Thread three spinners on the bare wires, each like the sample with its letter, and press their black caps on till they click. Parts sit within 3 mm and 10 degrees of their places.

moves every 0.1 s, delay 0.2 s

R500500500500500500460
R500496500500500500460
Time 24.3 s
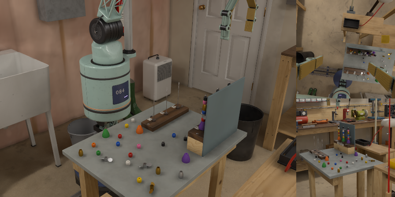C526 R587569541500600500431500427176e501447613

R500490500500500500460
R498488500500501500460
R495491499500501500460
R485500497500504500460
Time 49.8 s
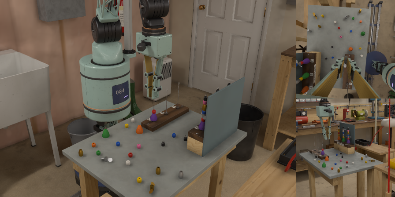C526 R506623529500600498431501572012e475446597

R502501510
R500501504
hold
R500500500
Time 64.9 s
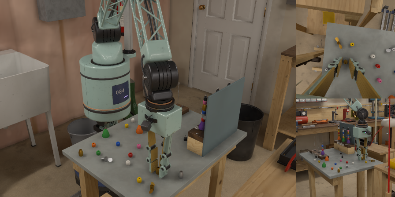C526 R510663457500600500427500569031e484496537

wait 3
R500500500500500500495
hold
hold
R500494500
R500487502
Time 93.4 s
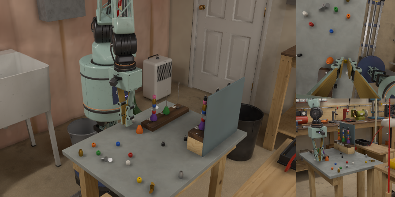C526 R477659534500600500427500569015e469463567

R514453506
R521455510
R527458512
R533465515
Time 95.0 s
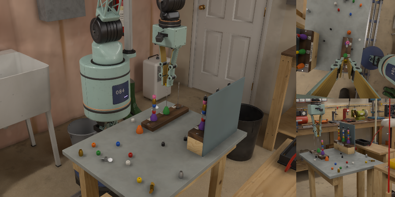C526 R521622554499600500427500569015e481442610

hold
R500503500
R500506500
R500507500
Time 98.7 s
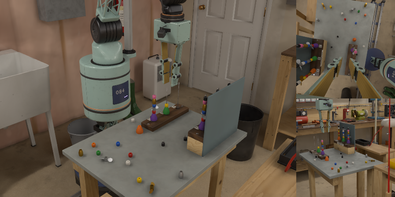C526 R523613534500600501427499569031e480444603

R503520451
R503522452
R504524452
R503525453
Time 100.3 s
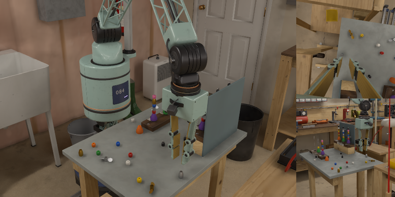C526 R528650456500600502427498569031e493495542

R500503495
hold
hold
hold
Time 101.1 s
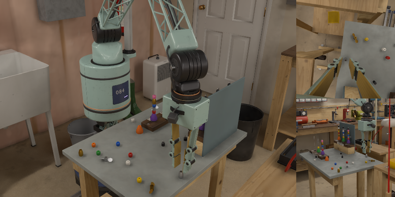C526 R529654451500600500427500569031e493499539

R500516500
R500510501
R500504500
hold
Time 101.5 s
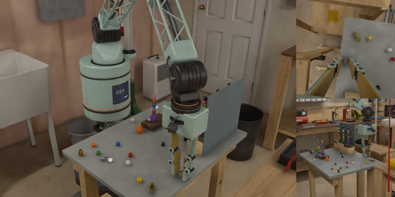C526 R529662452500600501427499569031e494503536

hold
R500500500500500500481
hold
hold
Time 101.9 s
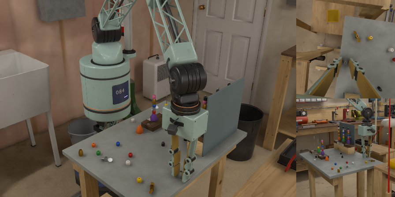C526 R529663452500600500427500569031e494504536

hold
hold
hold
hold
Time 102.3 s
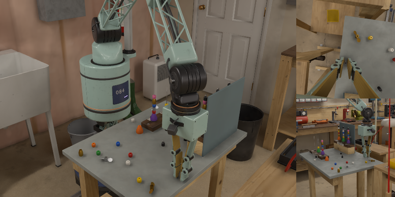C526 R529663452500600500427500569015e494504536

R500500500500500500496
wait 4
R500493500
R500484502
R499473511
R499466521
R498463532
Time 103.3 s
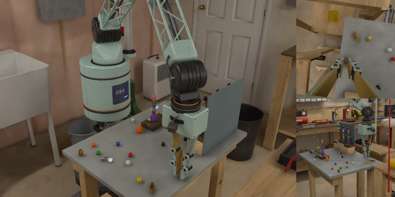C526 R529660452500600500427500569015e494502537

R497466540
R496471546
R497474548
R496478550
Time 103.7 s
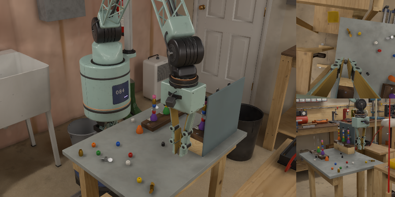C526 R528645465501600498427502569015e491485550

R496480550
R496481552
R496482552
R496485553
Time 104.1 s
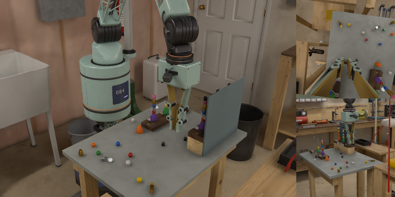C526 R526635486501600498427502569015e489469566

R496486553
R496487553
R496488553
R496490554
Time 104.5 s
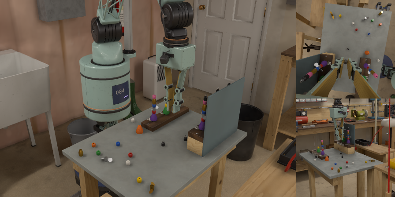C526 R525628510500600498427502569015e486457582

R496491554
R496494551
R497496546
R497498538
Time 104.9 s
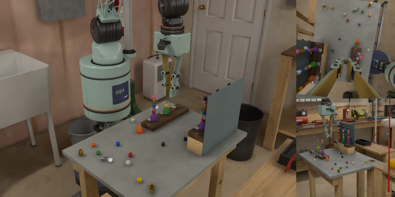C526 R523623533500600498427502569015e483447599

R498500530
R499502520
R499502512
R500500505
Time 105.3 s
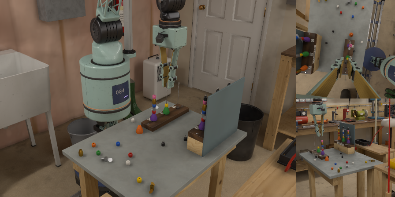C526 R522622551500600499427501569015e481442609

R500500502
hold
hold
R500502500
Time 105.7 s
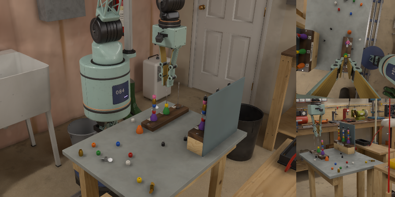C526 R522622554500600500427500568015e481442610

R500505499
R500507499
R500508500
R500512501
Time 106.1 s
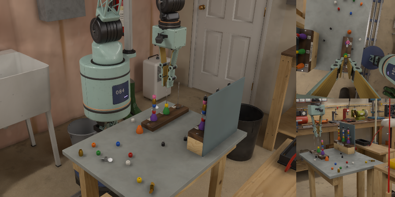C526 R522623554500600500427500568015e482442609

R500518500
R500526500
R501531500
R501529500
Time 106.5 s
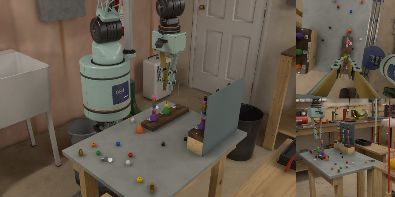C526 R521629554500600501427499568015e485445605

R500523500
R499515500
R500509500
R500503500
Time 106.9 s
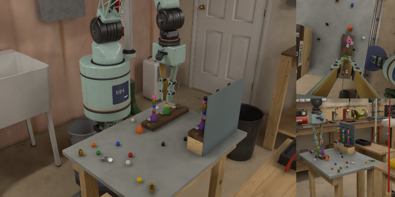C526 R522641554500600501427499568015e491451596

hold
hold
R500500500500500500514
hold
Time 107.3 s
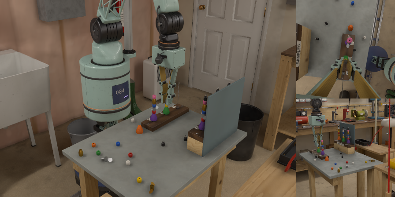C526 R522644554500600500427500568015e493452594

hold
hold
hold
hold
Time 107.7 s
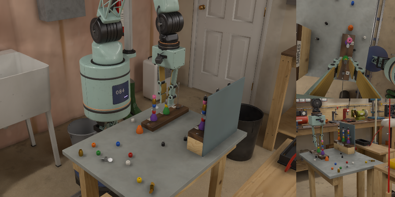C526 R522644554500600500427500568029e493452594

R500494500
R500486500
R500475500
R500469499
R497468498
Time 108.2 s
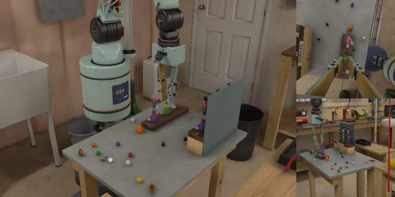C526 R522640554500600500427500568029e491451596

R494472494
R485478482
R475483471
R468490465
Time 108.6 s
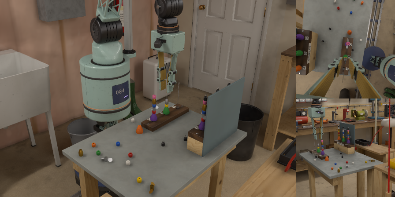C526 R520626552500600500427500568029e483444606

R466497463
R465504461
R464508461
R465512462
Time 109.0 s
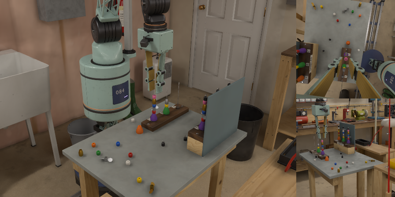C526 R506622537501600501427500568029e474444601

R466516462
R468521464
R468525466
R470529467
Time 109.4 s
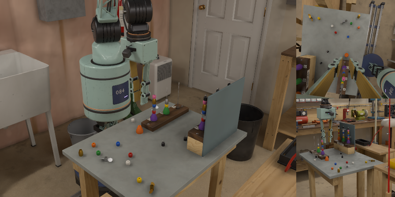C526 R491628520501600502427500568029e468449588

R472531469
R476532473
R479532478
R484528484
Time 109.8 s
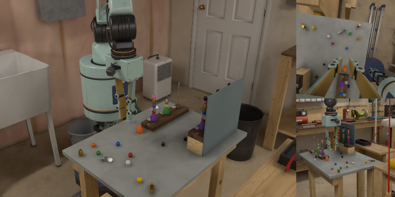C526 R478640506501600502427499568029e463458572

R488523487
R493516492
R496510496
R498504499
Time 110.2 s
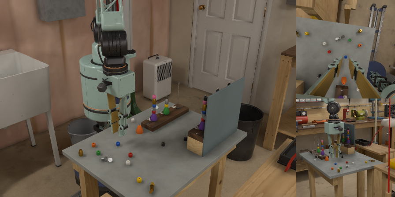C526 R472651500501600502427499569029e461466560

hold
hold
hold
R500506500
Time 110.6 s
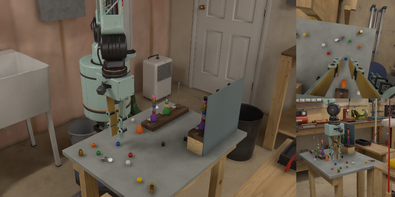C526 R471653499500600501427500568029e461467559

R500513500
R500519500
R500520500
R500516499
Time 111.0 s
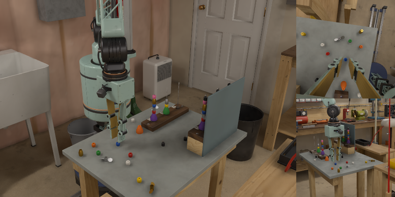C526 R471657499500600501427500568029e461469557

R500510500
R500503500
R500501500
hold
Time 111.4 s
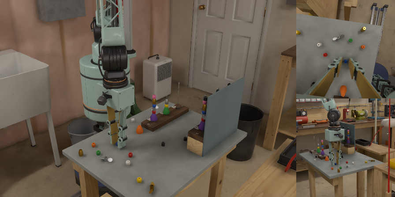C526 R471663499500600501427499568029e462474552

hold
R500500500500500500482
hold
hold
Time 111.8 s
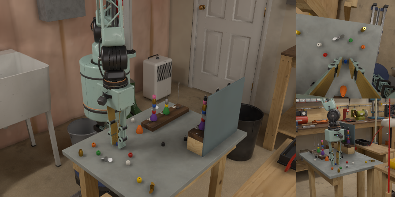C526 R471663499500600500427500568029e462474552

hold
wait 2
R500494500500500500495
R501487501
R506476507
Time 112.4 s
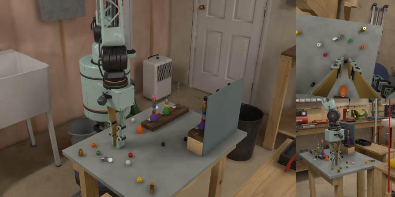C526 R471663499500600500427500568015e462474552

R512469513
R518465520
R522465524
R524466527
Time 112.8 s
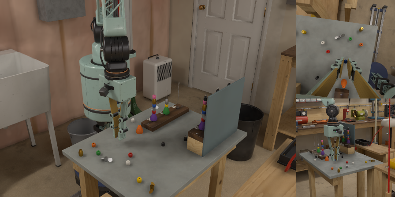C526 R474654502500600500427500569015e463467560

R525467529
R527470530
R528471531
R528473531
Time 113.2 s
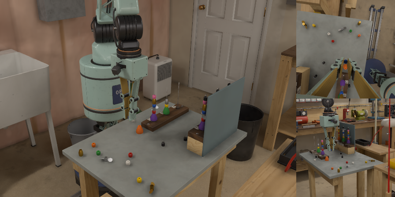C526 R484638513499600499427500569015e467455577

R529474532
R530477533
R531479535
R532483535
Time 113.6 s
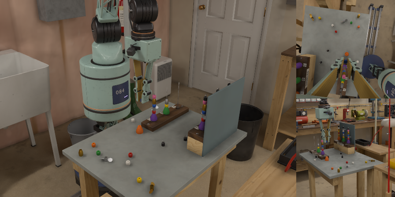C526 R497626527499600499427500569015e471447593

R532487536
R530495534
R527501530
R521508523
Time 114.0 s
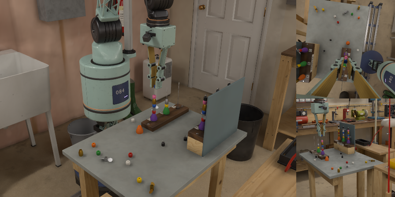C526 R511618542499600499427500569015e475441607

R515512517
R510511510
R506507506
R502503502
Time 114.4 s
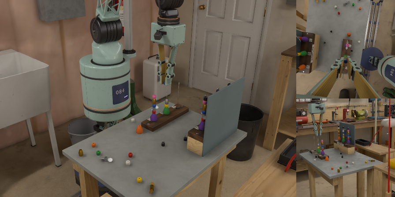C526 R520620552499600499427500568015e480441611

hold
hold
hold
R500503501
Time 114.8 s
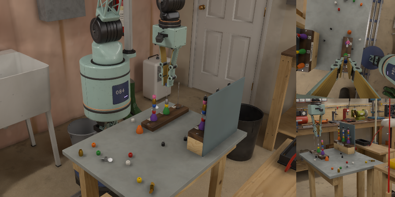C526 R522622554500600500427500568015e481442610

R500506501
R500507500
R500508500
R500514500
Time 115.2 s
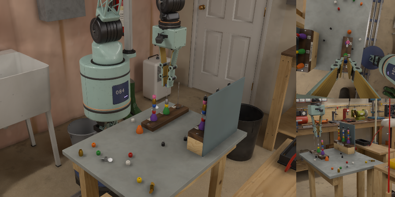C526 R522623554500600500427500568015e482442609

R500520500
R500523500
R500522500
R501517500
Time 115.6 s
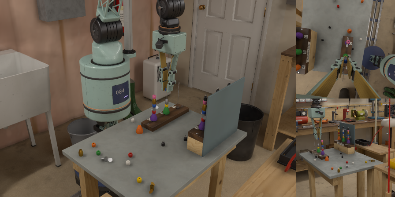C526 R522630554500600501427499568015e485445605

R500510500
R500504500
hold
hold
